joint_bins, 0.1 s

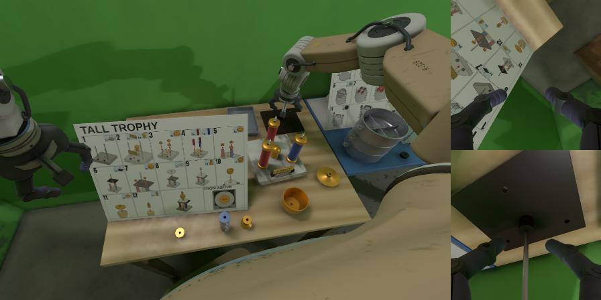R joints 84 42 -118 57 -51 -10 70, 512 -532 58, 27 -31 -91, 76 65 0, 46, tips 0 -32 146, 0 31 146. L joints 126 8 -114 107 -70 17 125, 394 139 270, 19 10 -98, -50 87 -1, 45, tips 0 31 146, 0 -30 146. Torso joints 513. Base. Camera 86 -37 623, 52 -28 -81, -48 -88 0

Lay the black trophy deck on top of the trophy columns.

122 124 128 121 133 130 127 76 128 128 128 128 128 128 128 128 128 128 128 128 128 92 128 128 128 128 128 128 128 128 128 128
